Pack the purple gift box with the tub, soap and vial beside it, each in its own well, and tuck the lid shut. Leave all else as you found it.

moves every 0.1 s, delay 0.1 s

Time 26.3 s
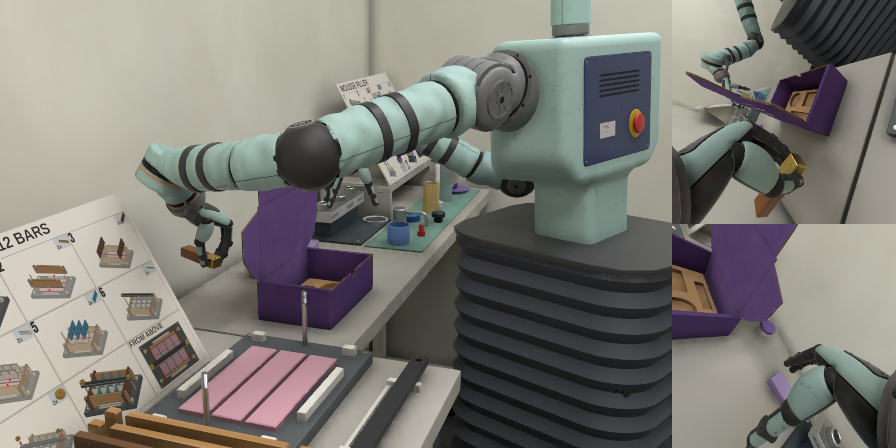C515 R505600664500600500400500493080t513490603i518589604m503590605e595587664 L444599565485597518444507417016t513478605i517449605m504449605e495544501

L526493458513481499500e553514455
L539498467514485498500e558516460
L550498480514489498500
L557498494514494497500
L559498508514498497500
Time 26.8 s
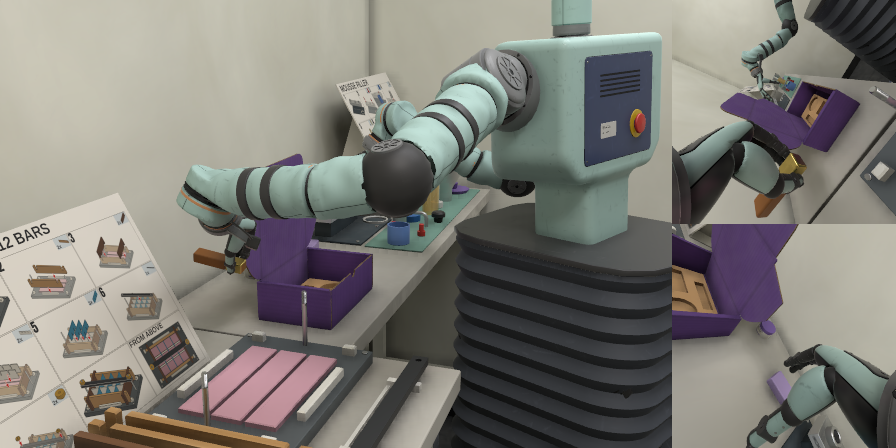C515 R505600664500600500400500493080t513490603i518589604m503590605e595586664 L463597552481592535467528410016t513478605i517449605m504449605e526552481

L555498521514501496500
L548498533515504495500e526522502
L541498543515506495500e512523507
L535497549514507495500e501526513
L530497552513507495500e493529518
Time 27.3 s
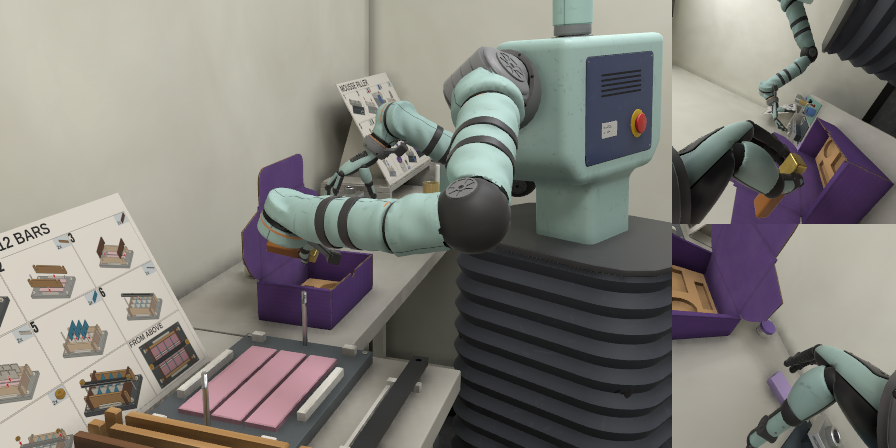C515 R505600664500600500400500493080t513490603i518589604m503590605e595586664 L489596569490580559466553422016t513478605i517449605m504449605e539564482

L528497554513508494500e489531521
L526497552512508494500
L523496549511507495500
L519496541509506496500
L514497530506504497500
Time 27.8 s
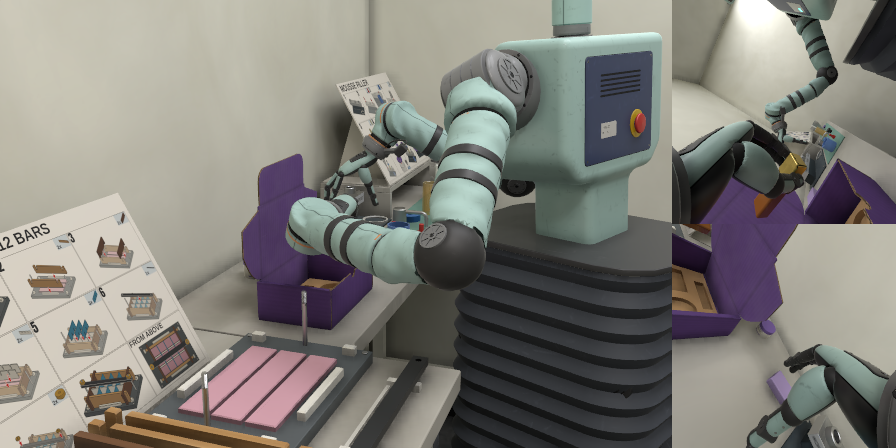C515 R505600664500600500400500493080t513490603i518589604m503590605e595586664 L503595597507566575464572441016t513478605i517449605m504449605e533580495

L509498518504503498500
hold
L502498501
hold
hold
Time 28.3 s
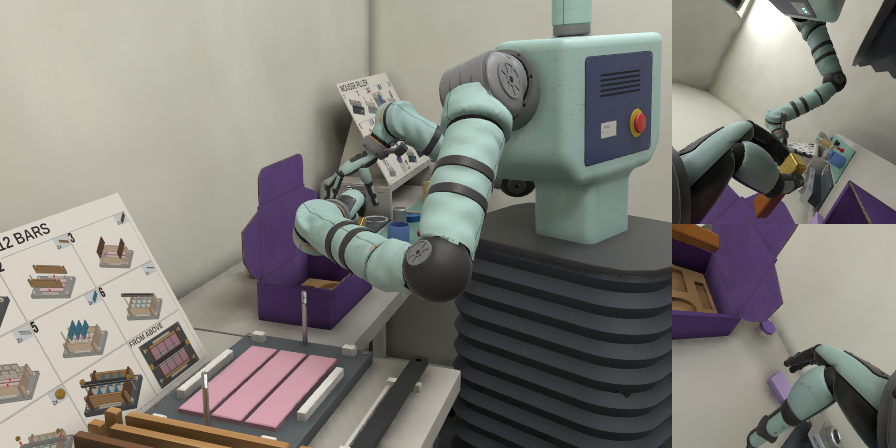C515 R505600664500600500400500493080t513490603i518589604m503590605e595586664 L506594604511562578463575445016t513478605i517449605m504449605e531583499

hold
R502499501 L501499501 B500500501
R503499502 L502499502 B500500502
R503498503500501500500 L502498503500501500500 B500500504
R504498503 L501498503 B500500505
R505498504500501500500 L501499504500501500500 B500500506
R505499505500502500500 L502499505 B499499507
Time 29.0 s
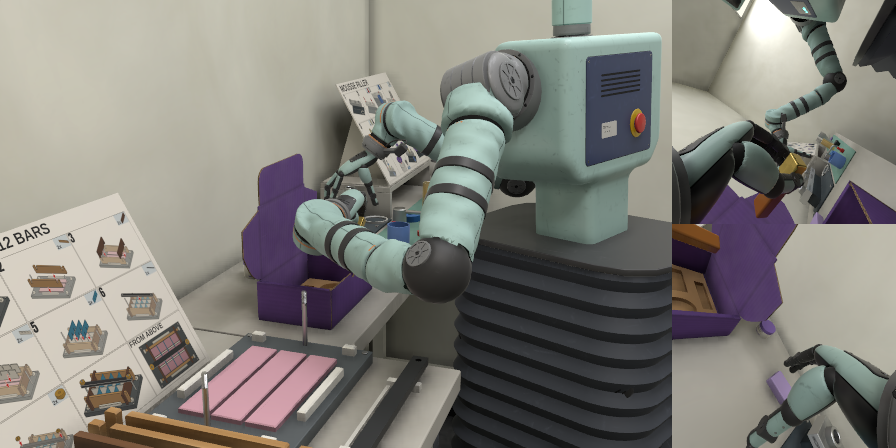C515 R505600664500600500400500493080t513490603i518589604m503590605e595587664 L506595604511562578464575445016t513478605i517449605m504449605e531583499

R505499506500502500500 L502498505500502501500 B499499508
R507498506500502500500 L503498506 B500500510
R506498507500502500500 L502498507500502500500 B500500511
R506499507500502500500 L501498507500503500500 B499499512
R508499508500503500500 L502499508500503500500 B499499513
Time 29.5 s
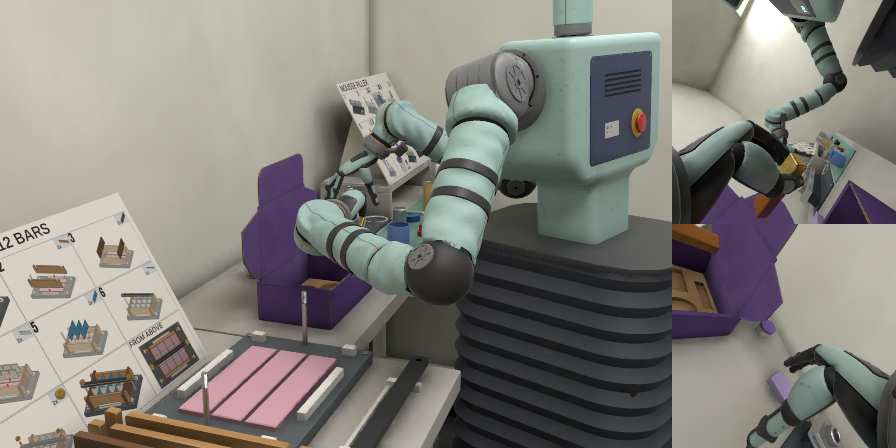C515 R505600664500600500400500493080t513490603i518589604m503590605e594588665 L506594604511562578463575446016t513478605i517449605m504449605e532584499

R509498509500503500500 L503498509500503500500 B500500513
R509498510500503500500 L502498510500503500500 B500500514
R508499511500503500500 L501499510500503500500 B499499516
R509499511500503500500 L502499510500503501500 B499499517
R511498511500504500500 L503498511500503501500 B499499518
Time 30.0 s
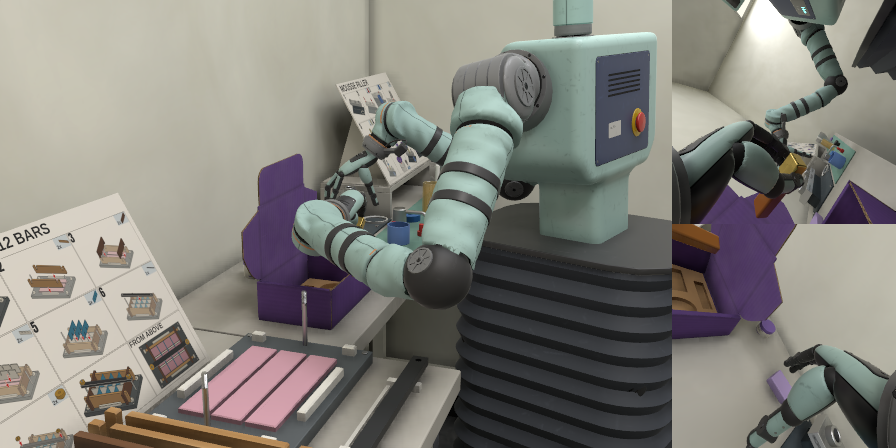C515 R505601664500600500400500493080t513490603i518589604m503590605e593589666 L506595604511562578463576446016t513478605i517449605m504449605e532586499

R511499512500504500500 L503498512500503500500 B499499518
R510498512500504501500 L503498513500504500500 B499499519
R510498513500504500500 L502498513500504500500e485500509 B499499520
R511499514500504500500 L502498513500504500500e485500509 B499499521
R512499514500504500500 L503498514500504500500e487501511 B499499521
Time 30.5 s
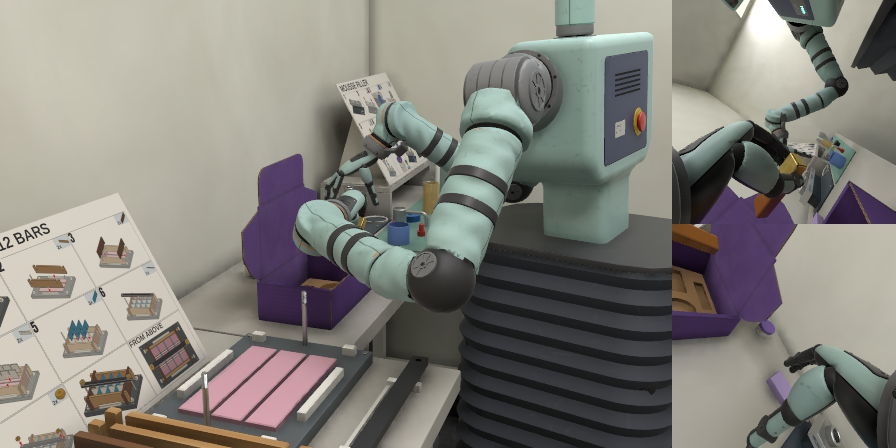C515 R505600664500600500400500494080t513490603i518589604m503590605e593591668 L506595604511562578463576446016t513478605i517449605m504449605e533587500

R512498514500504500500 L503498514500504500500e488502513 B499499521
R513499514500504500500 L502498514499504501500 B499499522
R513499515500505500500 L503498515499505501500 B499499523
R512498515500505500500 L503498515500505500500t500478492i500511496m500508496 B499499523
R512499515500504500500 L502498515500504500500 B499499523
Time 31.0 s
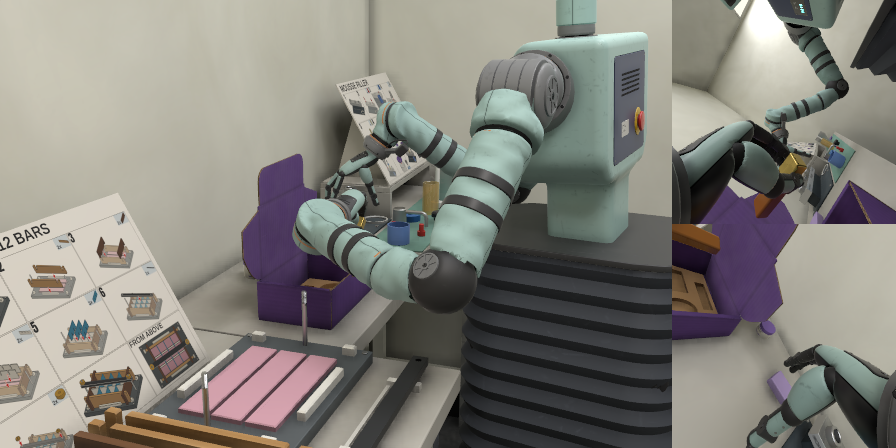C515 R506600664500600500400500494080t513490603i518589604m503590605e592593670 L507595604511562578463575445016t513478605i517449605m504449605e534588501

R513499515500504500500 L502498515500504500500 B499499524
R513499516500505500500 L503498515500505500500 B499499524
R513499516501505499500 L503499515500505500500 B499499524
R513498516500505500500 L502498516500504501500 B499499524
R513499515500505500500 L502498516500504501500 B499499524
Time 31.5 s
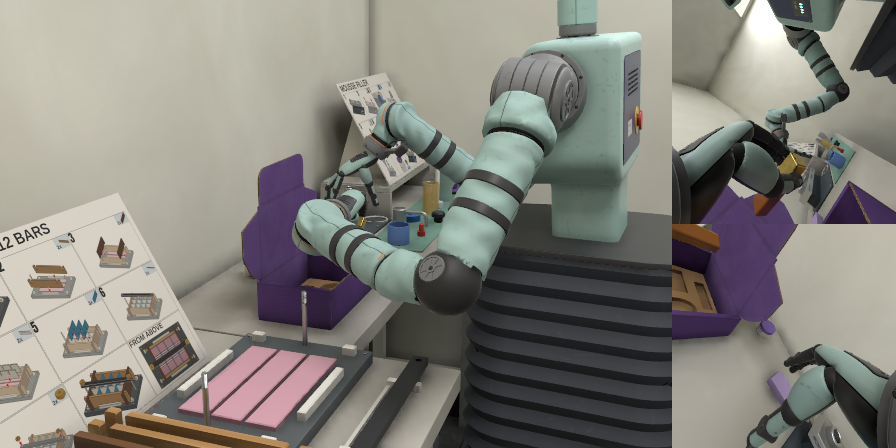C515 R505600664500600500400500493080t513490603i518589604m503590605e591595672 L506595604511562578464575445016t513477604i518448605m504448605e536589502

R513498515500505500500 L503498515500505500500 B499499524
R513499516500505500500 L503499515500505500500 B499499524
R513499516500504500500e509503501 L502498515500505500500 B499499524
R513499515500504500500e509503501 L502498515500504500500 B499499524
R512498514501505500500 L503498515500504500500 B499499523
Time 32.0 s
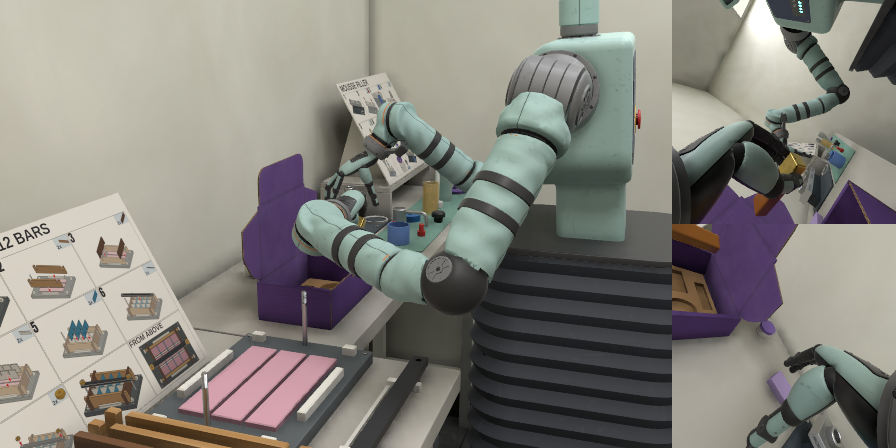C515 R506601664500600500400500493080t513490603i518589604m503590605e590596673 L506594604511562578464576446016t513477604i518448605m504448605e539590504

R512498515501505499500 L503499515500505500500t501479493m500510496 B499499523
R512499515500504499500 L502498515500504501500 B499499523
R512499514500504500500 L502498514500504501500 B499499522
R512499514500505500500 L502498513500504500500 B499499522
R511499513500505500500 L502498514500504500500 B499499521
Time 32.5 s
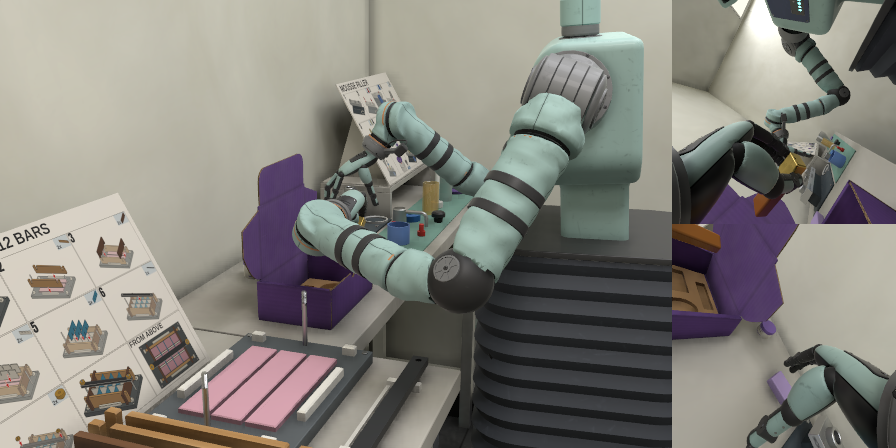C515 R505600664500600500400500493080t513490603i518589604m503590605e588597674 L506594604511561578464576446016t513477604i518448605m503448605e541590506

R511498513500504500500 L502499513499504500500 B499499520
R510498513500504500500 L502498512500504500500 B500499520
R510499512500504500500 L502498512500504500500 B500499519
R509499511500503500500 L502499512500503500500 B499499518
R509499511500503500500 L502498511500503501500 B499499518
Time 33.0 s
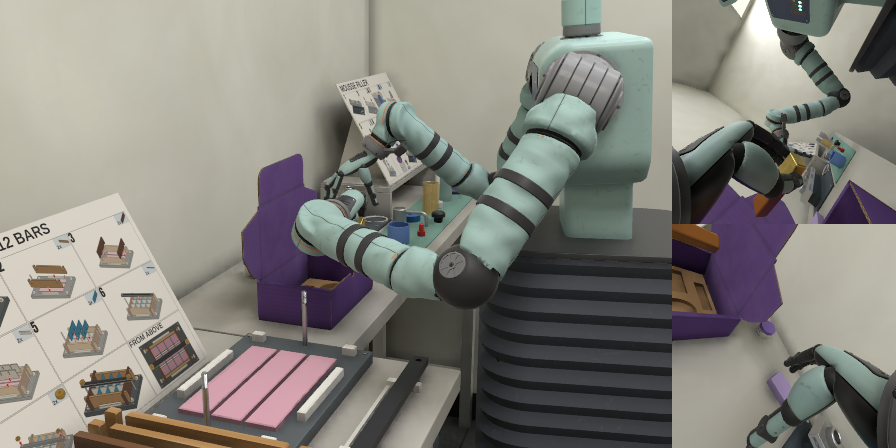C515 R505600664500600500400500493080t513490603i518589604m503590605e588598676 L506595604511562578464576445016t513477604i518448605m503448605e543589509

R510498510500503500500 L503498510500503501500 B499499517
R509498510501503500500 L502498510500503500500 B499499516
R508499510501503500500 L501498509500503500500 B499500515
R507499509500503500500 L501499508500503500500 B500500513
R506498507500503500500 L502499507500502500500 B500499512
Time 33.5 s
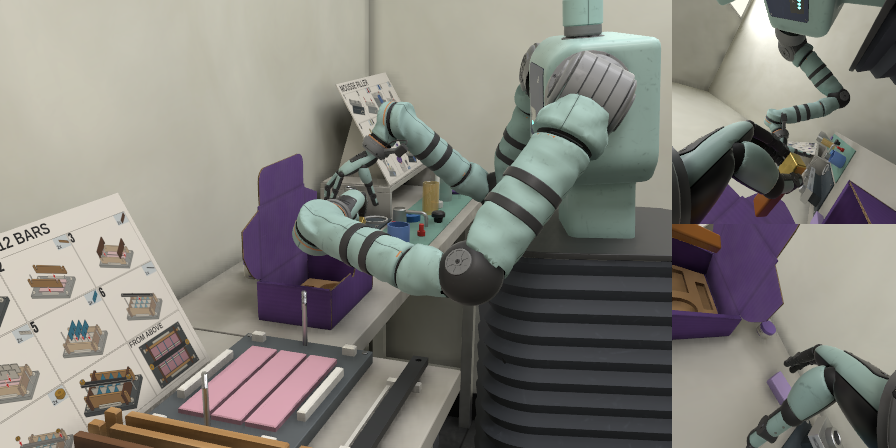C515 R505601664500600500400500493080t513490603i518589604m503590605e587598677 L506594604511562578463575445016t513477604i518448605m503448605e545588510

R506499507500502500500 L501499507500502500500 B499499512
R507499507500502500500 L502498507 B499500511
R506498506500502500500 L503498506500502501500 B500500509
R505498504500502500500e502501498 L502498504 B500499508
R504499503 L500499503500501500500 B500499507
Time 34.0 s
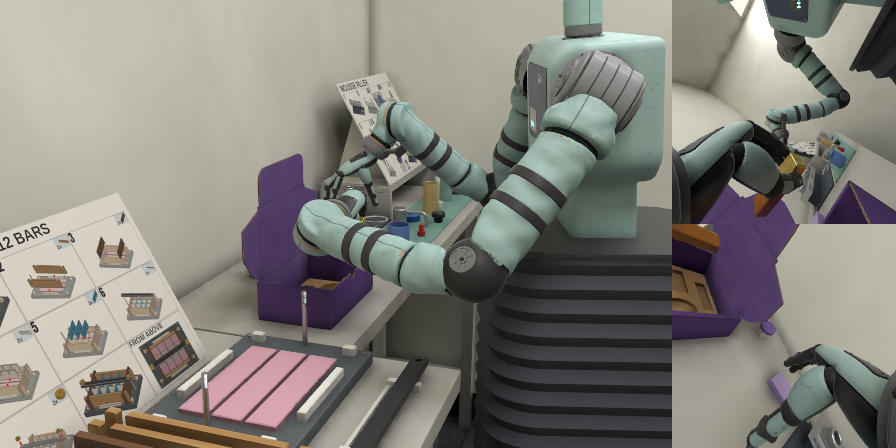C515 R505600664500600500400500493080t513490603i518589604m503590605e587599677 L507594604510562578463575445016t513477604i518448605m503448605e546588511

R503499503500501500500 L500499503 B500500506
R503498503 L501498503500501500500 B500500505
R503498502 B499500504
L501498501
R502498500500501500500
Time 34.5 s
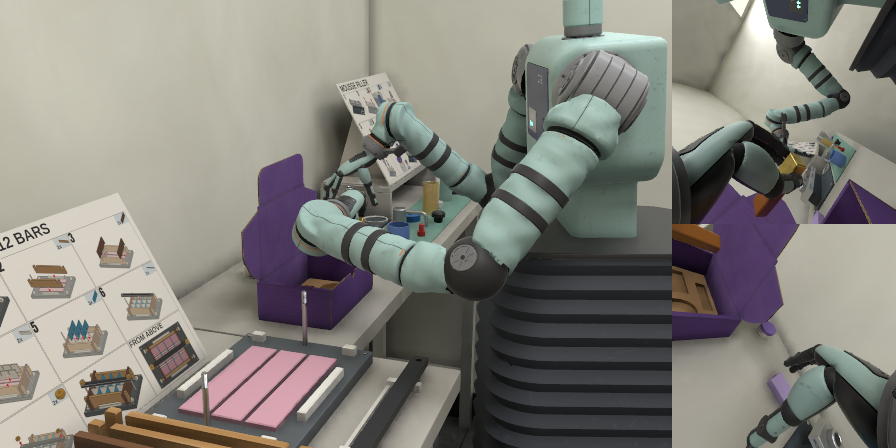C515 R505601664500600500400500492080t513490603i518589604m503590605e587599677 L506595603510562578464575445016t513477604i518448605m503448605e547587512

hold
hold
hold
hold
hold
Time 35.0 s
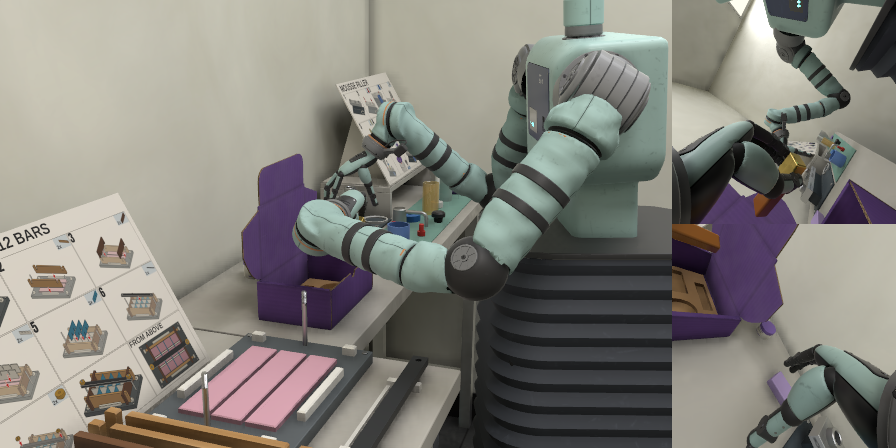C515 R505600664500600500400500493080t513490603i518589604m503590605e587599677 L506594604510562578464575445016t513477604i518448605m503448605e547587512

Rm500498500
Ri498500500m500483498
Ri496500500m500460486
Ri496500500m501452466
Ri497500500m502465461
Rm502485471
Rm501497487
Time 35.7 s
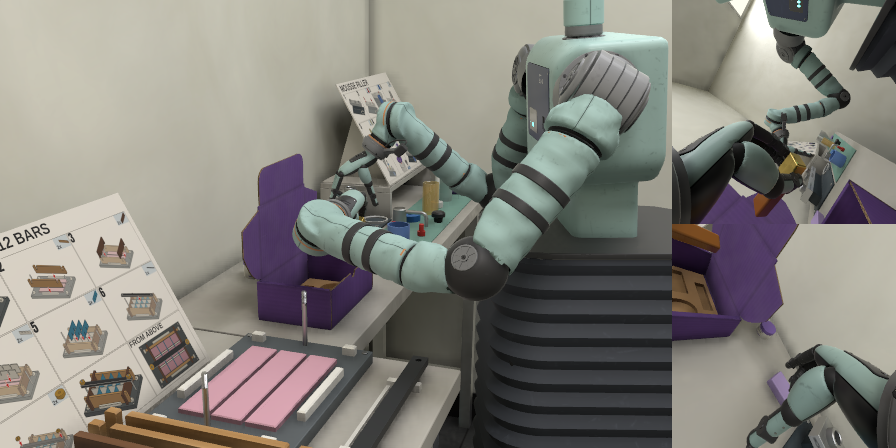C515 R505600664500600500400500493061t513490603i513589604m505538570e587599677 L506594604510562578464575445016t513477604i518448605m503448605e547587512

Lt502479493
Rt500501500i500499500
R501497496500497502500t500506501i500494501m500500499
R500496490499493504500t500512501i500489501
R500494483497489506500t500515501i500485501
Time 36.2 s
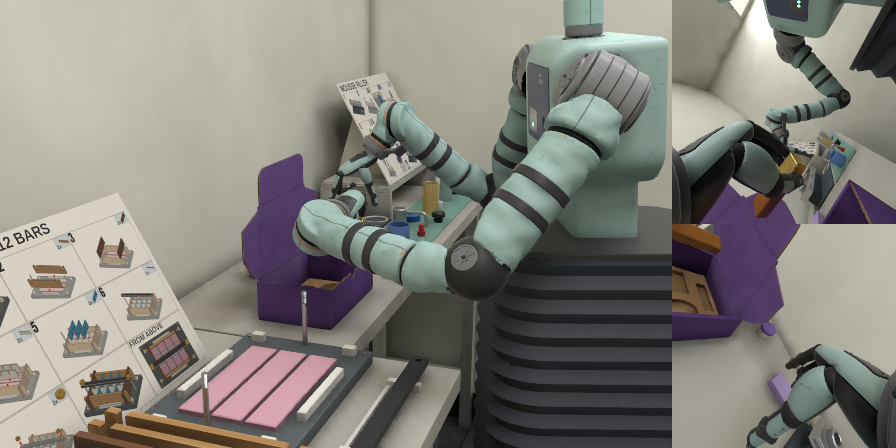C515 R505600662497600499401497488052t513495604i513583605m505537563e588599677 L506594604510562578464575445016t513477604i518448605m503448605e547587512

R500492478496485507500t500513500i500486500
R500491475495482509500t500512500i500487500
R499490472494480510500e502502496
R499490471493478509500t500515499i500487499m500500499e499502495
R498490471491478509500t500502500i500498500m499500500e496501496
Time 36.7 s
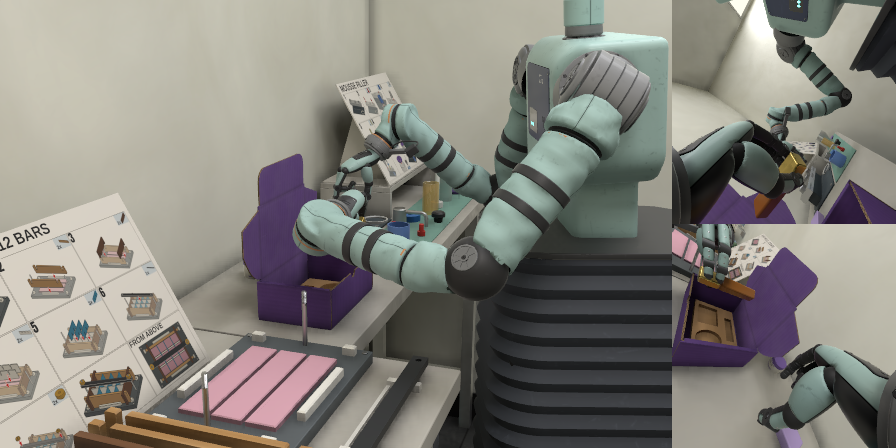C515 R504596649484598488411481459027t513511605i513565605m505537562e588599676 L506594604510562578464575445016t513477604i518448605m503448605e547587512

R498490471490478508500t500502500i500499500m500500501e493500496
R498490470490477508500t500499500m500500501
R498490470490477507500
R497491471489478506500
R497490472489478505500e480498492
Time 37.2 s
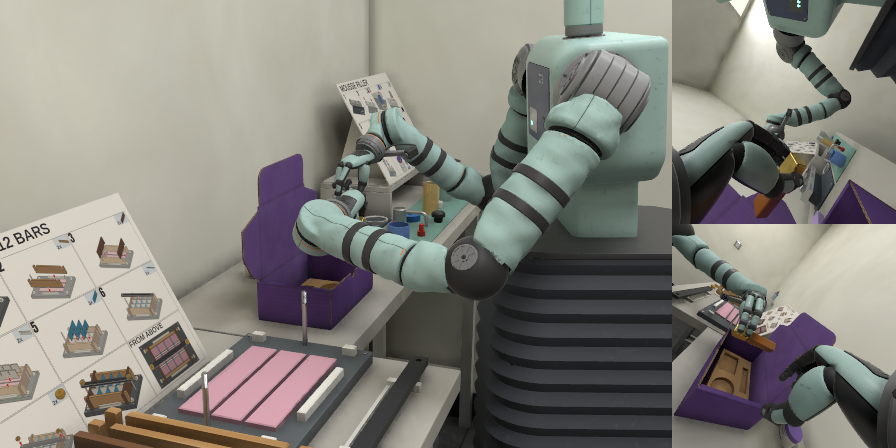C515 R502591632481591463440460431021t513516604i513563605m505537563e582599675 L506594604510562578464575445016t513477604i518448605m503448605e547587512

R497490472489478504500
R497491473489479503500
R497492476490481502500
R498494481492486502500
R499495486495490501500
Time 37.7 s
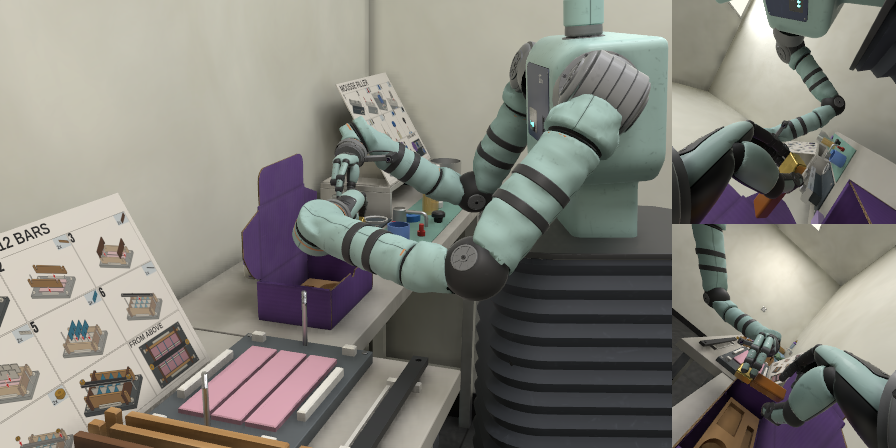C515 R500587617495580441472442424021t513516604i513563605m505537563e570596671 L506594604510562578464575445016t513477604i518448605m503448605e547587512

R501496492497494500500
hold
R501499500
hold
hold
R501503497499500501500
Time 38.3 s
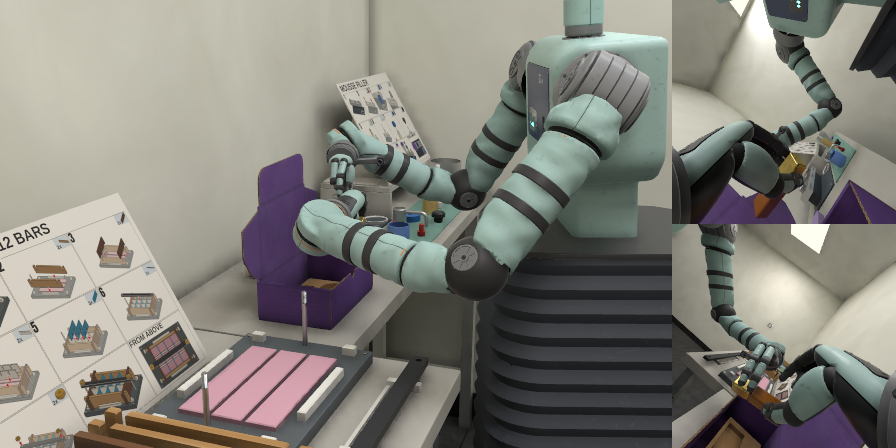C515 R500586614499578437478439424021t513516604i513563605m505537563e568595670 L506594604510562578464575445016t513477604i518448605m503448605e547587512

R501508494497499502500
R501510492497499502500
R501510490
R501509491 Lt500479493
R501506493e500503490
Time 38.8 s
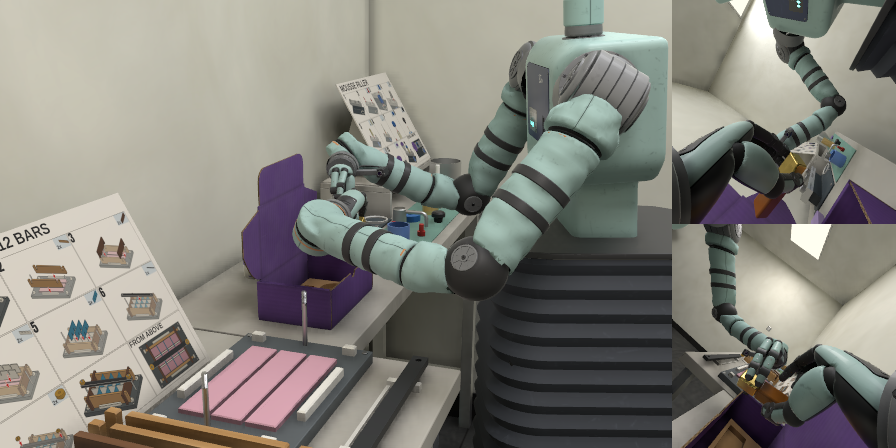C515 R500591610498576435480436426021t513516604i513563605m505537563e570598665 L506594603510562578464575445016t513477604i518448605m503448605e547587512

R501503496
R501501498
R501500499
hold
hold
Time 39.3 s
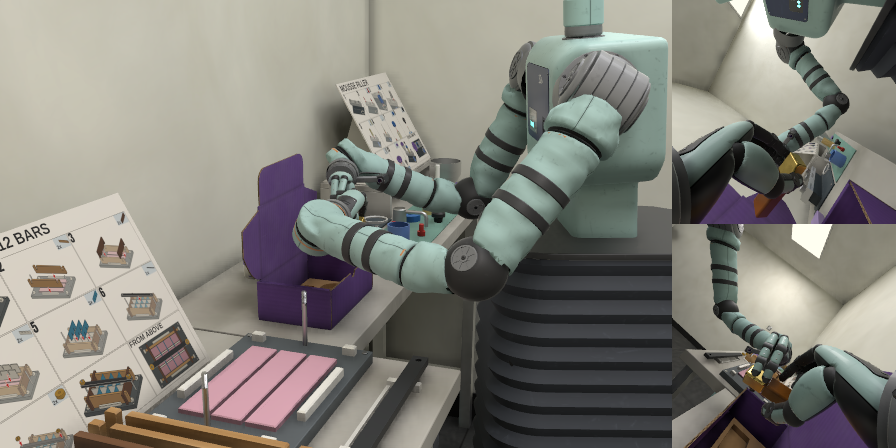C515 R500593608498576435480436426021t513516604i513563605m505537563e571598663 L506594603510562578464575445016t513477604i518448605m503448605e547587512

Rt500501500
Rt500505500i500496500
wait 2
Rt500504500i500496500
Ri499496500
Rt499503500i499496500
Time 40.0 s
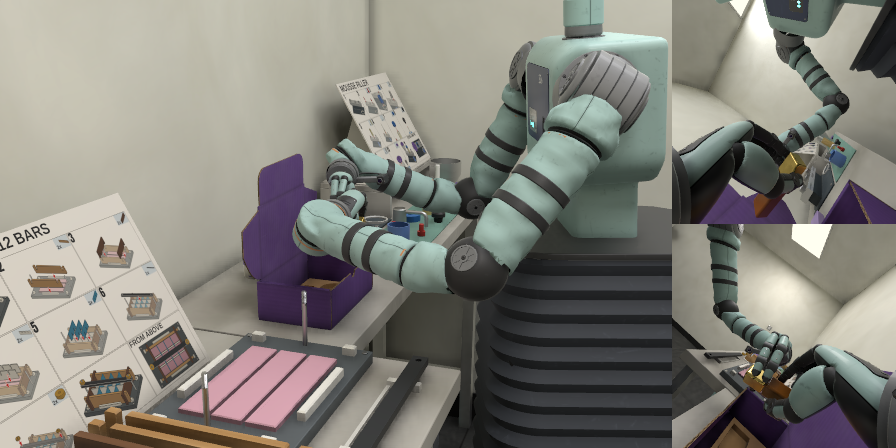C515 R500593608498576435480436426012t513522604i513557605m505537563e571598663 L506594603510562578464575445016t513477604i518448605m503448605e547587512

Rt500503500i500496500
Rt499503500i500495500
Rt500504500
Rt500504500i499500500
Rt500501500i500497500
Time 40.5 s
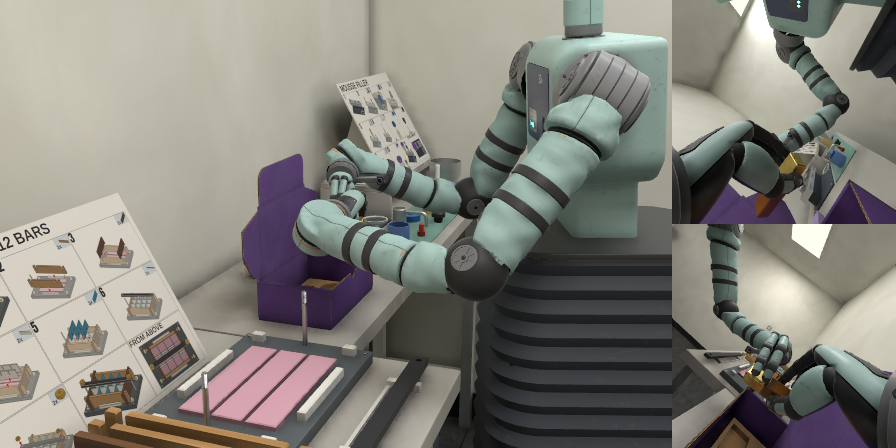C515 R500593608498576435480436426007t513525605i513554606m505537563e571598663 L506594603510562578464575445016t513477604i518448605m503448605e547587512

Rt501506498i502491497m500500498
Rt501512496i503484495m500500497
Rt502515495i503483494
Rt501516495m500500497
Rm500500497
hold
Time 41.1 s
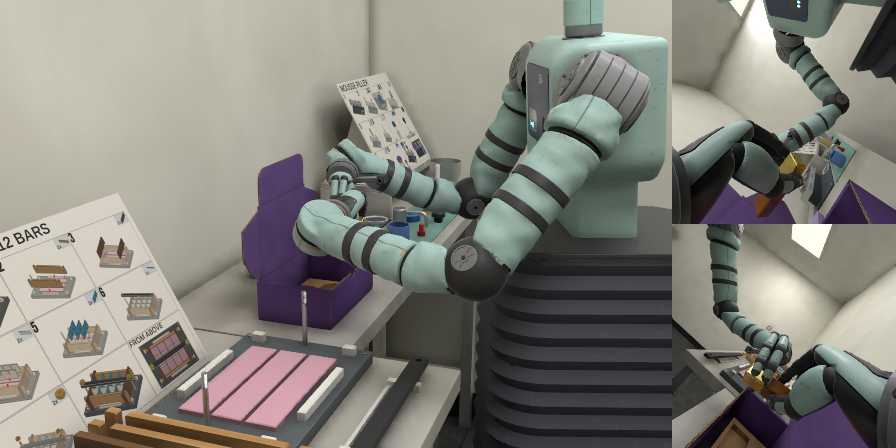C515 R500593608498576435480436426005t513526604i513552605m505537559e571598663 L506594604510562578464575445016t513477604i518448605m503448606e547587512

Rm500500497
Lt500481494i500510496
Lt500491498i500505499m500504498
Rm500500498 Lt500501500i500499500m500499500
hold
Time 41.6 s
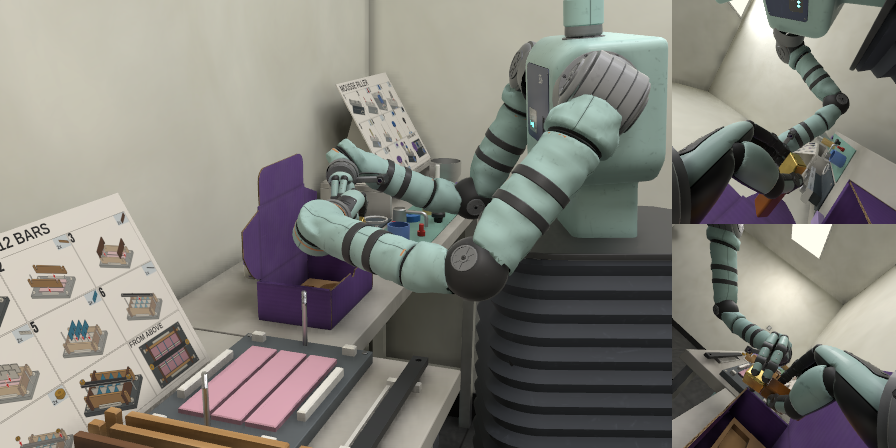C515 R500593608498576435480436426005t513527604i513552605m505537556e571598663 L506594604510562578464575445017t513478605i518448605m503448606e547587512

Lt500501500i500498500m500498500
Rt502515495m500501498 Lt500502500i500498500m500498500
Lt500503500i500496500m500496500
Lt500508500i500490500m500490500
Lt500506500m500490500
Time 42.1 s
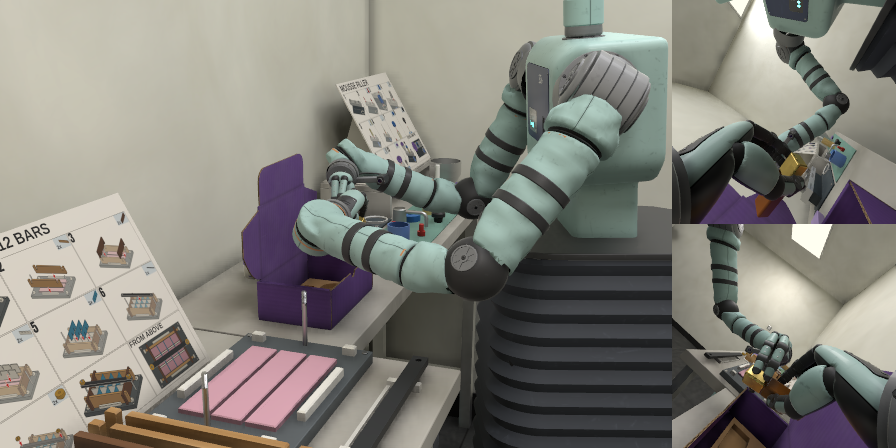C515 R500593608498576435480436426005t513526604i513552605m505538553e571598663 L506594603510562578464575445028t513482605i518442606m503442606e547587512

hold
Lt500501500
hold
hold
L501494493
L501487484
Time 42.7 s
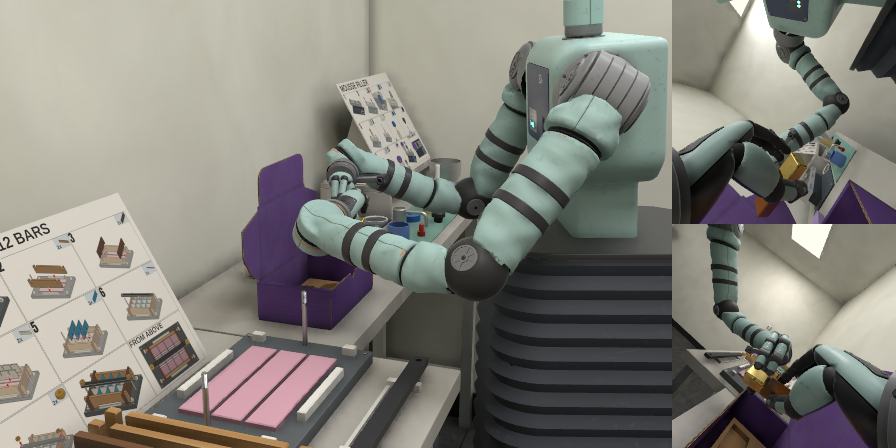C515 R500593608498576435480436426005t513526604i513552605m505538553e571598663 L506594602510562578464575445038t513486605i518436606m503435606e547587511

L499483474497497501500
L496481465493492502500
R500496499502502499500 L494486465489487503500
R499494500504506498500 L491494471485483503500
R497491501507512496500 L489498476483481502500
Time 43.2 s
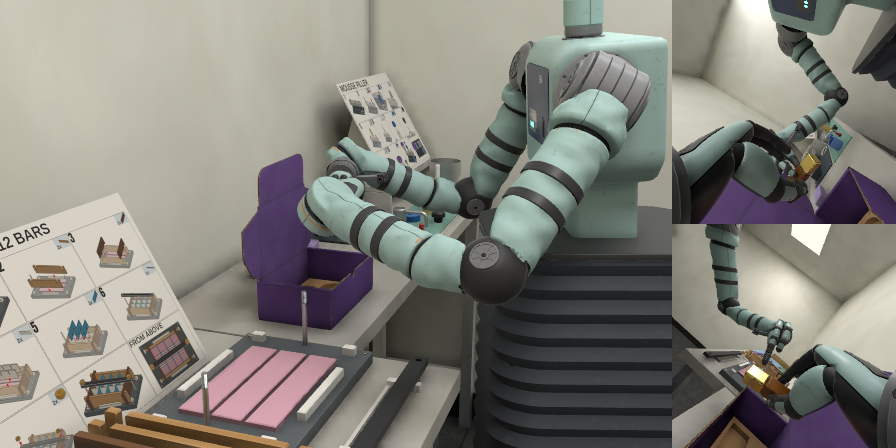C515 R499592608496578437476438425005t513526604i513552605m505538553e571598664 L502587585493574567474563427038t513486605i518436606m503435606e550581493

R494489501509517494500 L488498477483480501500
R494489500508518493500 L487497477483479499500
R496491500507517493500e500500496 L487497477483479497500
R497493500506515494500 L487498477484479496500
R497494499505512496500 L487499476484479494500
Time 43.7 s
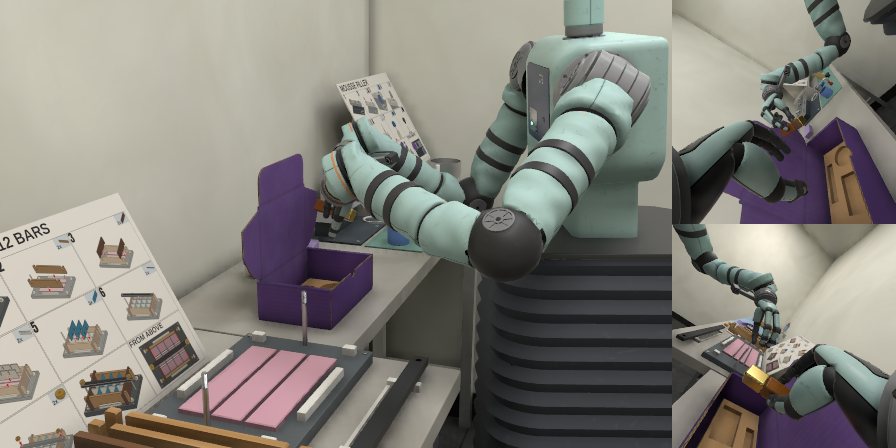C515 R496588609490587452445455430005t513526604i513552605m505538553e571598663 L494588571476592532509535407038t513486605i518436606m503435606e549566479

R498495499503510497500 L486499477484479492500
R499497500502509496500e498500501 L485498477484478491500
R499498500502509496500e497497508 L485498477486477490500
R498498499502509497500 L485498477487477488500
R499498499502509497500 L486499478488478487500
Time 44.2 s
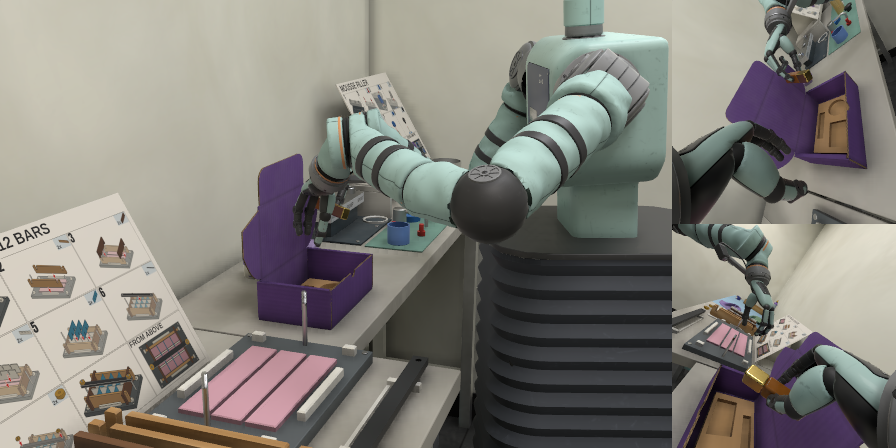C515 R494587608488590458430462439005t513526604i513552605m505538553e570598664 L485588556488599496552503415038t513486605i518436606m503435606e542553477

R499499499502509497500 L487499479490480488500
R499499499502509497500 L489498483492484490500
R499499498502509497500 L493498488495488493500
R498501498502511497500e497500497 L497498494498493497500
R498502498501513496500e496498502 L500499498499498499500
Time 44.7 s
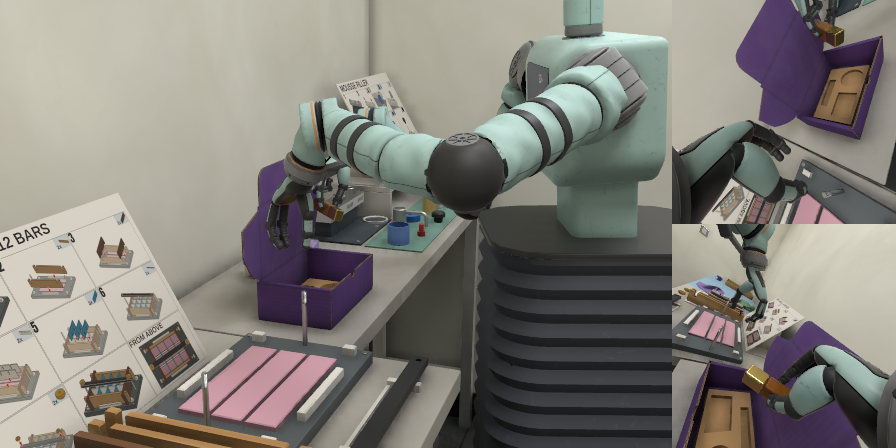C515 R492588607486592464417470453005t513526604i513552605m505538553e570598661 L480588548508598484572483433038t513486605i518436606m503435606e537546480

R497505496501516495500e495497502
R495510495501521494500e494497500
R493516494501524494500e496499495
R491522494500526494500e497500491 L501498501
R489529494499527495500e495499493
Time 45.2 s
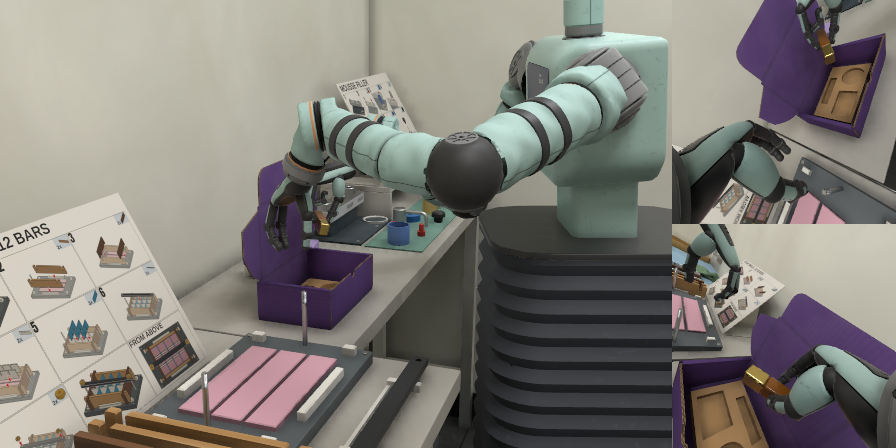C515 R488598604484595472402482496005t513526604i513552605m505538553e567597660 L480588548508598483572482433038t513486605i518436606m503435606e536546480

R486536494498527496500e492497496
R485541496497525496500e490495498
R486543497497522497500e490496495
R490537498498516499500e491496497
R495526499499508500500e494497501
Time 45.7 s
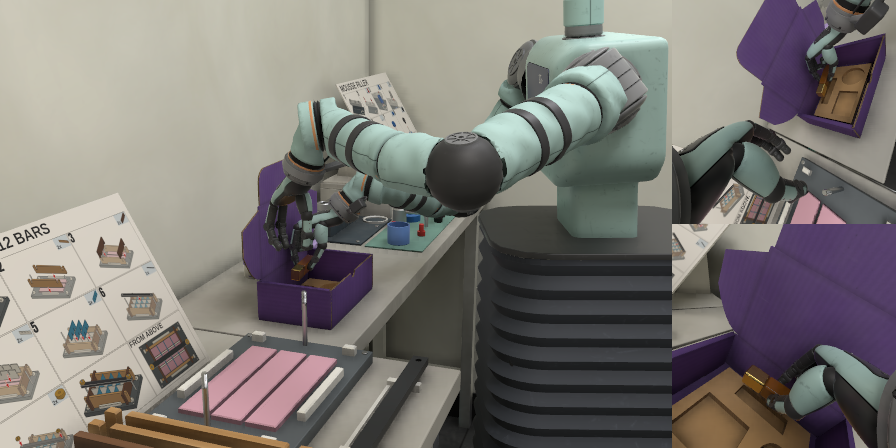C515 R480618602478594475407487533005t513526604i513552605m505538553e563596658 L480588548508598483572482432038t513486605i518436606m503435606e536546480

R499515501
hold
hold
hold
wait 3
L502499500
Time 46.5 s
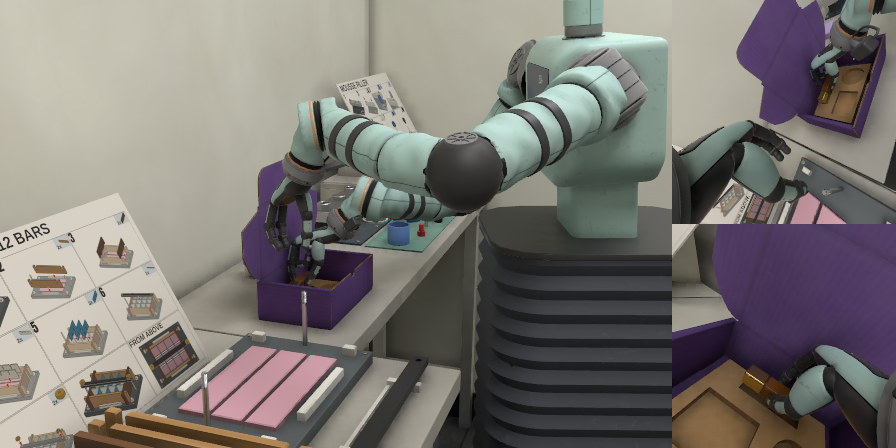C515 R480623602478594475407488535005t513526604i513552605m505538553e563595658 L480588548508598483572482432038t513486605i518436606m503435606e536546480

hold
hold
R503500502504500506500
R505501503507499510500
R504502503504499507500
